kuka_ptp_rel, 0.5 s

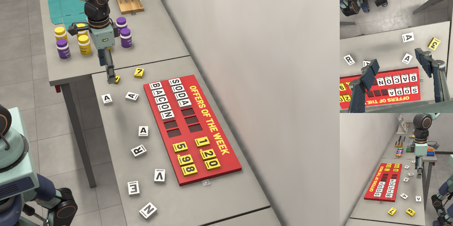R joints -28 12 -2 114 0 54 27, 404 182 196, 1 0 -100, 2 100 0, 88. Torso joints 394. Base. Camera 208 -770 1007, 28 62 -73, 91 -41 0

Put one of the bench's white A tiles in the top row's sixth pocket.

PTP_REL {A1 -4.17, A2 11.50, A3 1.53, A4 1.10, A5 -0.52, A6 -12.23, A7 7.43}
GRIP(55.8)
